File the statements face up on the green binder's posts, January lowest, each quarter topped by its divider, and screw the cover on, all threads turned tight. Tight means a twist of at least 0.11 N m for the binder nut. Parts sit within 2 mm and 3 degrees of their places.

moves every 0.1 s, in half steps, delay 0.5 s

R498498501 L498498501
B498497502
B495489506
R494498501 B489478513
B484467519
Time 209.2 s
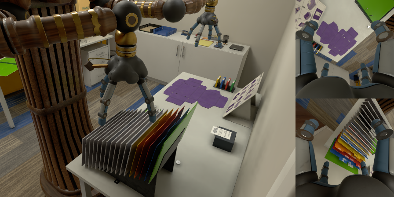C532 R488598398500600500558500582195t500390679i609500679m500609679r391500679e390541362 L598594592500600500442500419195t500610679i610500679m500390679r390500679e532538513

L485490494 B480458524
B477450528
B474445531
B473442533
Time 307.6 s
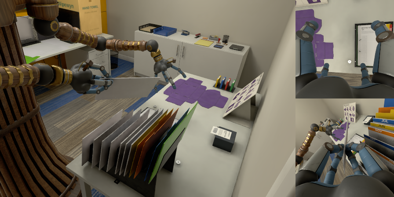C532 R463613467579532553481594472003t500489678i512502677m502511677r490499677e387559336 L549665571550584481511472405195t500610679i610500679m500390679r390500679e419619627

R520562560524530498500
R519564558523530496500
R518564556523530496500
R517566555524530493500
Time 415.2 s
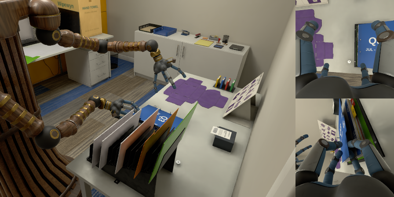C532 R493704530594534503471576559029t500476678i525500679m500525680r476500679e394670429 L549664570550584481511472405195t500610678i610500679m500390679r390500679e421625629

R466452469493492492500 L477490472506514499500
R488426475488488486500i501500500 L465488455511522499500e502490503
R502410478486484483500i501500500 L457486440512528498500e504482507
R505404472485480481500 L450482432512532498500e507480505
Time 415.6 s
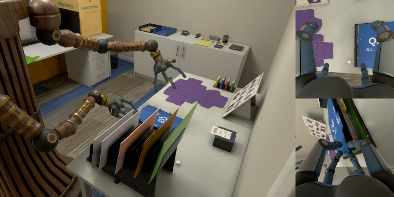C532 R486705528587549509456567560028t500476678i523500678m500524679r476500679e390673423 L549665571550584481511472405195t500610678i610500679m500390679r390500679e421625629

R500408463482476480500 L447482431515534498500e512482500
R496412452481476479500 L447482431515534498500e513480499
R492418442481476479500e519450404 L446482429513534499500e518476499
R488426433481476479500e515444393 L446482429513534499500e521476497
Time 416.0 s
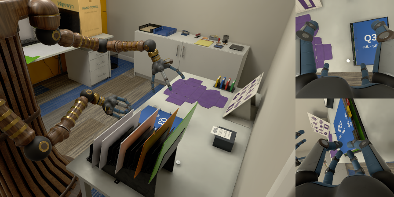C532 R482690523589542514457574551028t500476678i523500678m500524679r476500679e390672413 L542663561549585479496478402195t500610678i610500679m500390679r390500679e421623630

R484430427481476479500 L445484428513534499500e526478492
R481436421479476480500 L444490421512532500500e530482488
R476440417480476481500 L440498414509524500500e531490482
R473446412480476481500 L439510413506516499500e534504474
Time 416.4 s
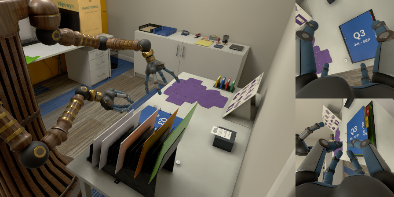C532 R482671513591531525461586532028t500476678i524500679m500524679r476500679e394664395 L531659546545587477471490405195t500610678i610500679m500390679r390500679e423618631

R473450407480476481500 L442518413e534516467
R472454406478474482500 L449520423e533520465
R471458404478474482500 L461514439e529514470
R468464403478474482500 L468508452
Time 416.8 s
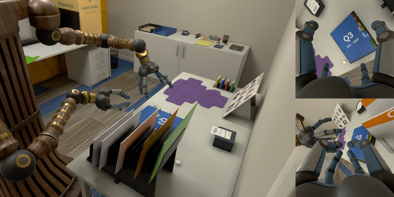C532 R477657497590522538471595512028t500476678i524500679m500524679r476500679e393649369 L518658529540588476450499413195t500610678i610500679m500390679r390500679e429614629

R467466401477474483500 L472500458
R466470400476476486500 L470498459
R465474398476476486500 L472496458
R465478398478474485500 L472498458e529500470
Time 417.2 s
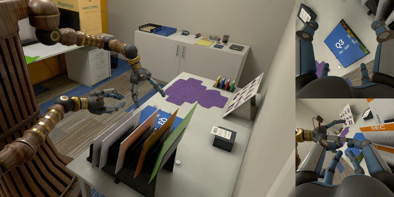C532 R471647477584517551484598492028t500476678i524500679m500524679r476500679e381627342 L508662513540588476447500415195t500610678i610500679m500390679r390500679e435617622

R463484399476474486500 L471498457e530496472
R463488399476474486500 L472498458
R463492402474474487500 L474498462
R464498401475474489500 L480498472
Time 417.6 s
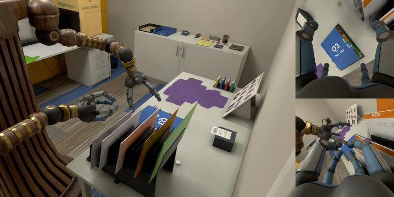C532 R463640456576518562499596473028t500476678i524500679m500524679r476500679e361603324 L502662504540588475447500415195t500610679i610500679m500390679r390500679e440620617

R464502403475474489500e411506497 L490500487
R463506406475474489500e425508501
R462512409475476489500e437506503
R464520412475476489500
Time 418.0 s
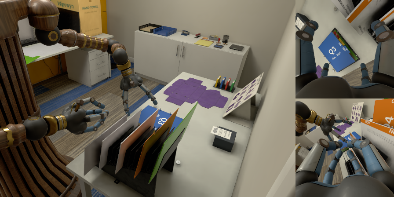C532 R455638435565523572515589457028t500476678i524500679m500524679r476500679e334593317 L496662495540588475447500415195t500609679i610500679m500390679r390500679e445620611

R464530417473474490500 L498498501
R464542424473476490500
R463558431476478490500
R468564447483482494500e490516503
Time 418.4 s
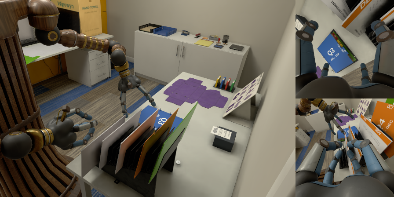C532 R446640415554532578531578446028t500476678i524500679m500524679r476500679e316594317 L495662493540588475447500415195t500610679i610500679m500390679r390500679e446621610

R475562468490490499500e497514502
R487544485494498501500e501512502
R494520497
hold
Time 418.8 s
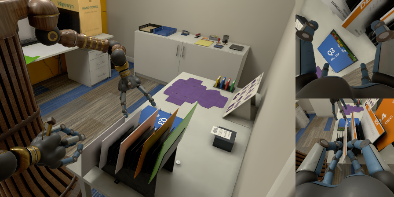C532 R437649399543543580548564440028t500476678i524500679m500524679r476500679e307597318 L495662493540588475447500415195t500610679i610500679m500390679r390500679e446621610

hold
R500498500
hold
hold
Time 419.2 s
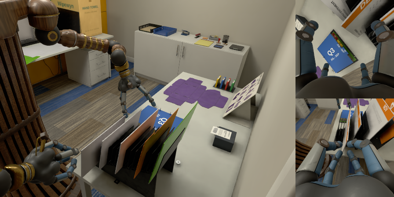C532 R433659394540546579551561439028t500476678i524500679m500524679r476500679e306600319 L495662493540588475447500415195t500610679i610500679m500390679r390500679e446621610

L499500503
R499500503
hold
hold
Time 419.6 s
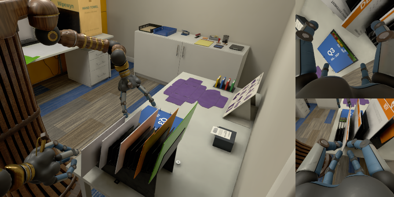C532 R434659394540546579550561439028t500476678i524500679m500524679r476500679e306600319 L495662493540588475447500415195t500610679i610500679m500390679r390500679e446621610

hold
R505502509504504507500
R512504516509510516500
R517508522510512522500
R520510528511514524500
R523510537509510516500
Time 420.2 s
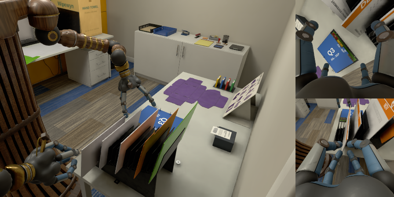C532 R434659394540546579550561439028t500476678i524500679m500524679r476500679e306600319 L496662493540588475447500415195t500610679i610500679m500390679r390500679e446621610

R523510544503504505500t500502500i498500500m500498500r502500500
R525512548t500504500i496500500m500496500r504500500
R524510546i496500500m500496500r504500500
R523508544t500504500i495500500m500495500r505500500e550498499
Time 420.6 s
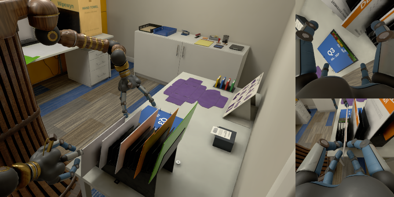C532 R438661398540546579535572440028t500476678i524500679m500524679r476500679e313597317 L496662493540588475447500415195t500610679i610500679m500390679r390500679e446621610

R520508539t500504500i495500500m500495500r505500500
R509504525500500500500t500504500i495500500m500495500r505500500
R500500509t500504500i495500500m500495500r505500500
Rt500504501i495500500m500495500r505500500
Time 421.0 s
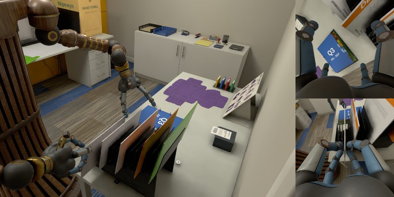C532 R443664408540546579532574441022t500480678i521500679m500521679r479500679e323599317 L496662493540588475447500415195t500610679i610500679m500390679r390500679e446621610

Rt500502501i497500500m500499500r506500500 L500498504
Rt500504497i492500495m500492495r508500495 L512494525
Rt500513490i479499486m499479486r520500486 L528490549e478484531
Rt500521485i468499477m499468477r530501477 L543484572e467478544
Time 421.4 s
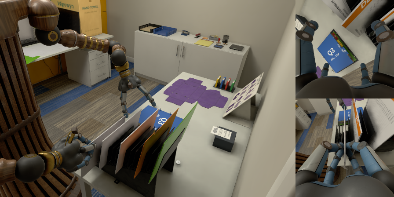C532 R447665413540546579532574441012t500484679i516500679m500516679r484500679e328598317 L496662493540588475447500415195t500610679i610500679m500390679r390500679e446621610

R498496501t500522485i468498476m499467476r531502477 L551482586e459480549
R500486500t500521486m498469477 L555482593e456482548
R503470498r529503478 L555484593498496501500e460486539
R507446496 L557490592497490502500e463496532
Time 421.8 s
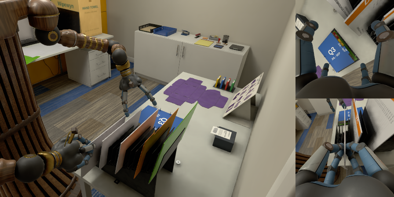C532 R446665413540546579532574441006t500487678i512501678m501513678r488499678e328598317 L499661498540588476447500415195t500610679i610500679m500390679r390500679e443619614

R509422492i469497477 L559496591494484501500e465504524
R511404491 L558502589491476500500e467512519
R513392490 L558508587488470500500e470520512
R513390490 L556512583487466501500e474526508
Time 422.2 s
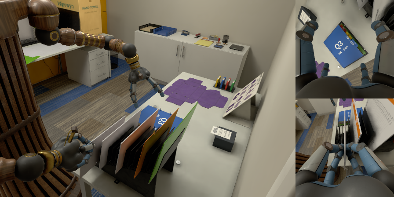C532 R447662413540546579532574441004t500488677i511501677m501511677r490499677e329596317 L511658517539589475448499415195t500610679i610500679m500390679r390500679e434615625

R515390489 L555512581487466501500e481522504
R515392489i469496476m497470478r528505479 L554514580487466501500e486522499
R516392491 L555514581487464501500e491522496
R517392493504502500500 L555514581487464501500e494520494
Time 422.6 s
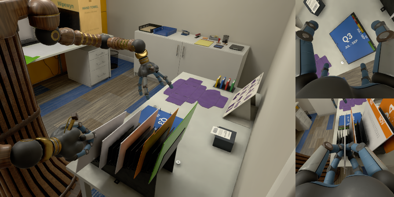C532 R450643411540547579532573440003t500488677i512501677m501511677r490498677e329582316 L524658537542587476463492408195t500610679i610500679m500390679r390500679e425618629

R522396502506504499500 L554512575487466501500e501516493
R535418529513514499500 L545510564488472500500e505510493
R549446557522524502500i469495476m496470478 L532508548493478499500
R548480581525528504500 L517502525497488499500
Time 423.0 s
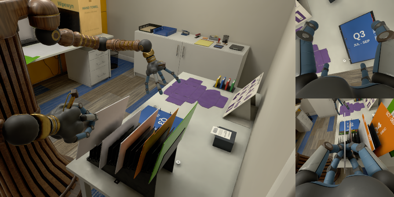C532 R453619409540547579532573440003t500488677i511501677m501511677r490499677e329569317 L537662555546586478488481403195t500610679i610500679m500390679r390500679e421622630

R540508595527528503500
R533526599527528503500
R527538597527530503500i469494476r528506479
R522546596526530501500
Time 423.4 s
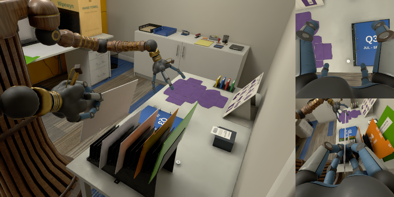C532 R462601415547542578525579443003t500488677i511501677m501511677r490499677e333560318 L548664570550585480510472404195t500610679i610500679m500390679r390500679e421625629

R519552595526530501500e601540521
R518556593527530503500e612566526
R516560590525530504500e617590537
R513562587525530504500t501521485i469493476r528507479e616614547
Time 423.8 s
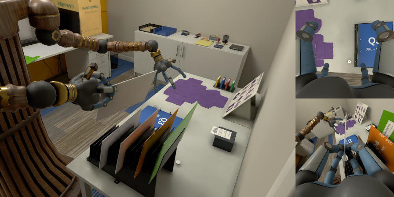C532 R471605436561530573511589455003t500488677i511501677m501511677r490498677e349559321 L549665571550584481511472405195t500610679i610500679m500390679r390500679e421625629

R512564585526530501500
R511564584526528501500e602642571
R510566582524528502500t501521485i469492476m495471479r528508479e595638586
R511564581524528502500e591622600
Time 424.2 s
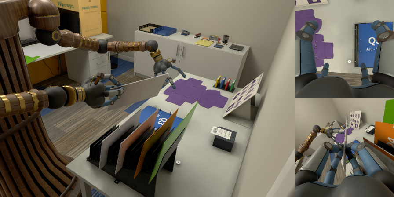C532 R477616456575518563500596472003t500488677i511501677m501511677r490498677e372571327 L549665571550584481511472405195t500610679i610500679m500390679r390500679e421625629

R509566577526528501500e578620610
R508568576525528500500
R507570574525528500500t501521485m494471479r528509480
R509572573527528499500t501521485
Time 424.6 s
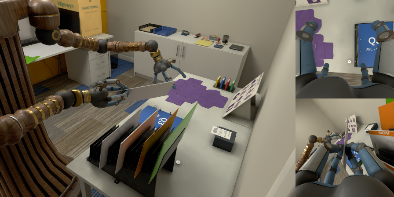C532 R481630474587510549493599491003t500488677i511501677m502511677r490499677e394598341 L549665570550584481511472405195t500610679i610500679m500390679r390500679e421625629

R509576573527528499500t501521485i468491476
R509580573527528499500t501521485r528509479
R508582571526528497500t501521485
R509584568528528496500t501521485e485584640
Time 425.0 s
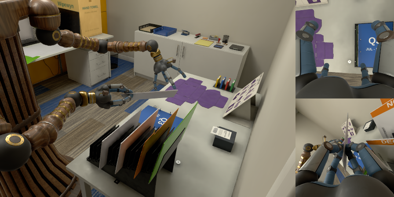C532 R485644490595504531492599511003t500488677i511501677m502511677r490499677e407626365 L549665571550584481511472405195t500610679i610500679m500390679r390500679e421625629

R509588564528528496500t502521485m493471479r528510479e483568641
R508590560526526497500t502522485i468490475
R511592556522524499500t502521485
R510584545518518499500t502522485e458544613
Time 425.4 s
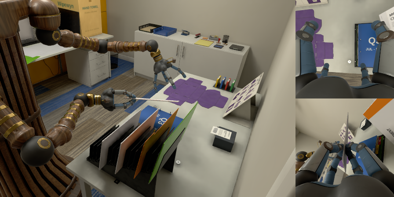C532 R489661505599500511497595532003t500488677i511501677m502511677r490499677e406651394 L549665571550584481511472405195t500610679i610500679m500390679r390500679e421625629

R504570532512512498500t502522485e462534583
R497544515506506499500t502522484
R496514505t502522484i468489475m492471479
R497500499t502522484r528511479
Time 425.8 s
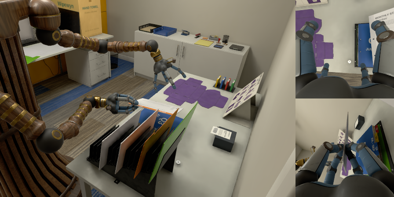C532 R493680517600499490506587549003t500488677i511501677m502511677r490499677e402663423 L549665571550584481511472405195t500610679i610500679m500390679r390500679e421625629

Rt502522484
R496498500501498497500t502522484
Rt502522484
Rt502522484m491471479
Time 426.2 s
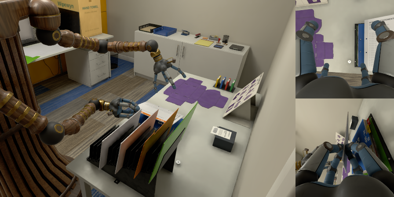C532 R494690521599499484509584553003t500488677i512501677m502511677r490499677e397668434 L549665571550584481511472405195t500610679i610500679m500390679r390500679e421625629

Rt502522484 L496496498
Rt502522484i468488475
Rt502522484
Rt502522484r527512479 L497496499
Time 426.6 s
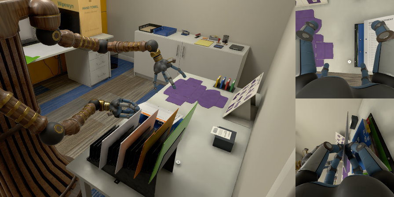C532 R494690522599499485509584554003t500488677i512501677m502511677r490499677e397668434 L549665571550584481511472405195t500610679i610500679m500390679r390500679e421625629

R499496498501502497500t502522484
R502500503t502522484
R514512520t502522484m490471479
R520522532503500498500t502522484i468487475
R518524527t502522484
R507520517502500499500t502522484
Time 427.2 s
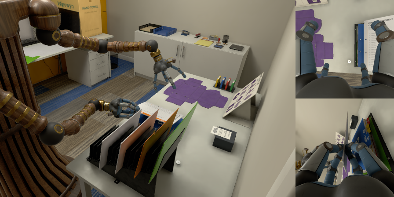C532 R494690522599499484509584554003t500488677i511501677m502511677r490499677e397668434 L549664570550584481511472405195t500610679i610500679m500390679r390500679e421625629

R500514504502500499500t502522484
R495508498t503522484r527513479
R493502495t503522484
R494500497498500501500t503522484
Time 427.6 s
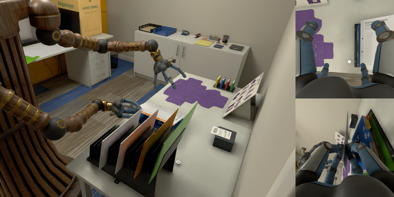C532 R498695527599498484510583555003t500488677i511501677m502511677r490499677e398666443 L549665571550584481511472405195t500610679i610500679m500390679r390500679e421625629

R497502499493500504500t503522484m489471479
R501502502490500503500t503522484i468486474
R500500500494500501500t503522484
Rt503522484
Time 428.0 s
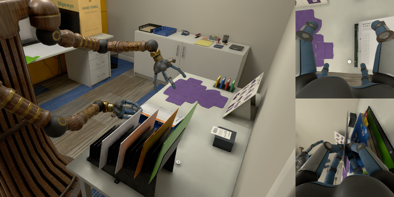C532 R498697527599499484510583555003t500488677i511501677m502511677r490499677e398666444 L549664570550584481511472405195t500610679i610500679m500390679r390500679e421625629

Rt503522484r527514480
R497496499t503522484
Rt503522484
Rt503522484i468485475m488472480
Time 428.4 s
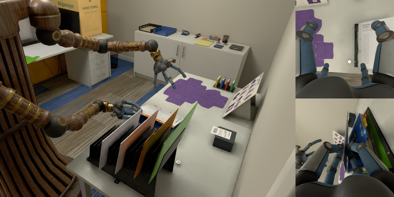C532 R499698528599501484508586551003t500488677i511501677m502511677r490499677e398666445 L549665571550584481511472405195t500610679i610500679m500390679r390500679e421625629

R496496498t503522484
Rt503522484
R496496498t503522484
Rt503522484
R496496498t503522483i468485474r527515479
R496496498500500500500t503520486i469489476m493473481r526510481
Rt501510494i486493491m496488493r512504493
Rt500499500i500499500m500500501r500500501
Rt500499500i501500500m500501500r499500500
R496498500t500499499i501500499m500502499r499501499
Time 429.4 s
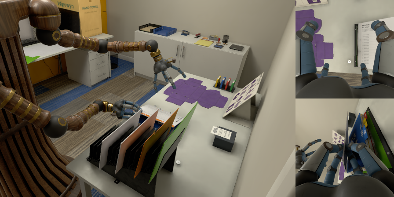C532 R498698528599501484507586551003t500488677i511501677m501511677r490499677e398666444 L549664571550584481511472405195t500610679i610500679m500390679r390500679e421625629

Rt500499499i501500499m499502499r498501499
R497498499t500497499i503499499m499503499r497501499
Rt500491501i509499501m498508501r490501501
Ri510498501m498510501
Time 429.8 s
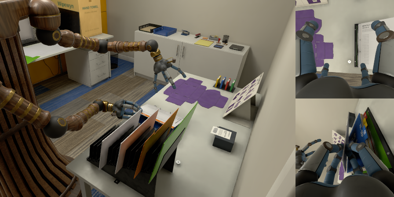C532 R498698527599502484507586551007t500486678i513501678m502513678r488498678e398666444 L549664571550584481511472405195t500610679i610500679m500390679r390500679e421625629

Rt500495502i509498502m498510502
Ri503499501m498507501
Rm498504501
hold
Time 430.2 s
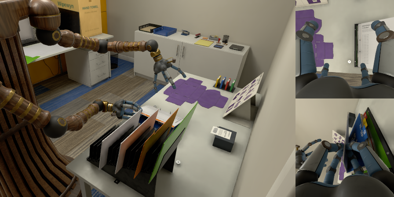C532 R498698528599501484507586551013t500483677i516501677m502516677r485499677e398666444 L549664571550584481511472405195t500610679i610500679m500390679r390500679e421625629

R494502501503496510500m499501501
R487506505508490523500
R482508505511488531500i498500499m500499500
R481506506511486531500m501497500r499500501
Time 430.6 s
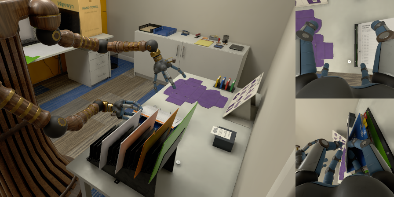C532 R498698528599502484507586551030t500476679i526500679m500526679r477499678e398666444 L549664570550584481511472405195t500610679i610500679m500390679r390500679e421625629

R482506505511484531500m501496499
R482508505512486533500i497499499e501500465
R483506507512486533500
R483506507511486531500
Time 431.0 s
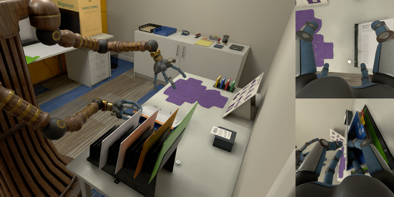C532 R497700529598514489495584554032t500476679i526500679m499528680r477500678e397668438 L549665571550584481511472405195t500610679i610500679m500390679r390500679e421625629

R466504489508490523500
R444498465
R446476457498494497500
R467446461493490488500
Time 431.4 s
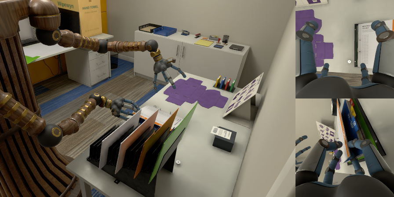C532 R493703531593538501469574559029t500476679i524500679m500525679r476500679e396669430 L549664570550584481511472405195t500610679i610500679m500390679r390500679e421625629

R487424466488488484500i501500501
R501408469486484480500e524472445
R506404467484480477500i501500500e531462434
R506408458482478476500
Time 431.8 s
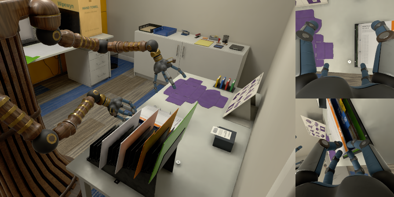C532 R484704527587549509456567560028t500476679i523500678m500524679r476500679e390673420 L549665571550584481511472405195t500610679i610500679m500390679r390500679e421625629

R504414450482478476500
R503416445482478476500
R505420440480476477500
R505422433480476477500
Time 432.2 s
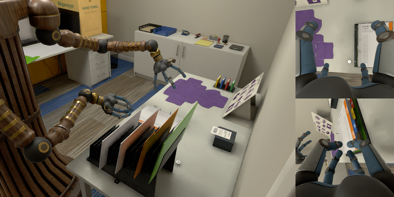C532 R482686520591539516459577549028t500476679i524500679m500524679r476500679e393669407 L549664571550584481511472405195t500610679i610500679m500390679r390500679e421625629

R503426425480478477500
R503428420481478479500
R503430416481476479500
R502434409479476480500
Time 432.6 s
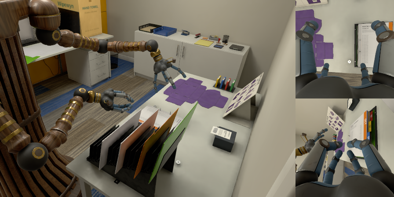C532 R483667510593525527467589530028t500476679i524500679m500524679r476500679e397657386 L549664570550584481511472405195t500610679i610500679m500390679r390500679e421625629

R500438406477476481500
R500442403478476482500
R499446402478476482500
R500450399477476483500
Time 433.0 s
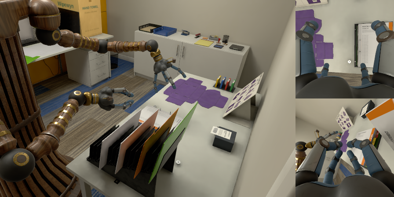C532 R484651494590515540478597512028t500476679i524500679m500524679r476500679e395639361 L549664570550584481511472405195t500610679i610500679m500390679r390500679e421625629

R499454397477476483500
R498460395476476486500
R496464392476476486500
R496466392474476487500
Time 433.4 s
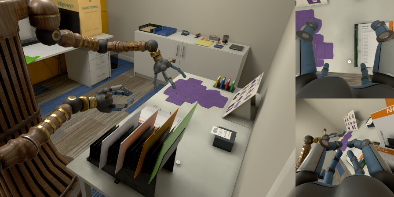C532 R484638474584511554492599493028t500476679i524500679m500524679r476500679e384615338 L549664570550584481511472405195t500610679i610500679m500390679r390500679e421625629

R496474392474476487500
R497478394474476487500
R495484395473478488500
R494488396473478490500e460500490
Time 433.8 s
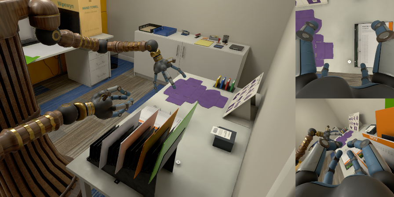C532 R483629453574513566506596474028t500476679i524500679m500524679r476500679e365597325 L549664570550584481511472405195t500610679i610500679m500390679r390500679e421625629

R493496398473476490500e474502494
R494502400473476490500
R492512405473476490500
R490524409472476491500
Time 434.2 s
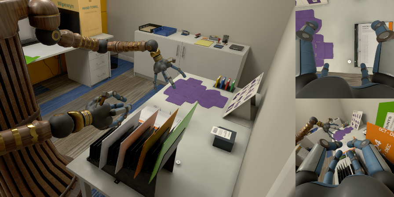C532 R482624430563520575521588458028t500476679i524500679m500524679r476500679e350594319 L549664570550584481511472405195t500610679i610500679m500390679r390500679e421625629

R486542418473478492500e508502502
R483556429475480493500e511508503
R485564449481486495500e506516503
R486560471490494499500e506520503
